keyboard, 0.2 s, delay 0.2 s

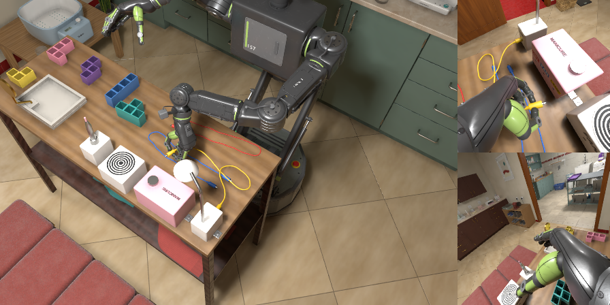R -297 850 995, -25 59 -77, -96 -4 28, 96, tips 15 -12 123, 21 106 124, 4 106 125, -13 107 122, -28 104 102. L -166 1191 797, -55 83 -10, -68 -37 64, 2, tips 18 -34 106, 20 -57 108, 7 -45 63, -10 -43 56, -22 -42 51. Base. Camera 1277, 2 83 56, 100 -3 0

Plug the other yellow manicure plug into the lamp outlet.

L> d4 f5 s1 i1 q3 x2 index 1 -1 1 ring 0 0 1
